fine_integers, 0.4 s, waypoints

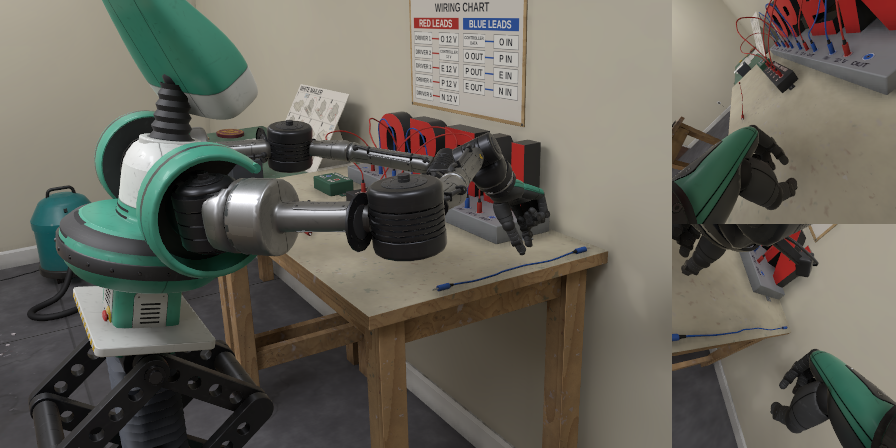R 638 -229 125, 18 -26 -95, 86 51 3, 11, tips 15 28 124, 15 65 125, 7 43 74, -10 41 66, -21 39 60. L 597 42 54, -1 4 -100, -9 -99 -4, 11, tips 15 -28 124, 15 -65 125, 6 -44 74, -10 -40 66, -21 -39 59. Base. Camera -184 -1172 578, 41 86 -31, 89 -44 -6
63810,-22889,12465,14188,24642,-1950,1074,1533,2832,12418,1546,6471,12500,656,4340,7400,-999,4066,6641,-2105,3914,5985,59725,4215,5432,-31002,1440,140,1106,1529,-2842,12384,1550,-6539,12530,627,-4357,7404,-1010,-4043,6604,-2148,-3918,5940,0,0,0

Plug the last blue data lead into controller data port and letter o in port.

63778,-22851,12503,14183,24637,-1942,1081,1548,2829,12416,1535,6497,12501,649,4298,7346,-1002,4068,6642,-2161,3884,5997,59698,4251,5461,-31003,1436,132,1131,1539,-2819,12388,1536,-6571,12531,667,-4380,7337,-1013,-4043,6618,-2130,-3917,6001,-2281,-8234,-1
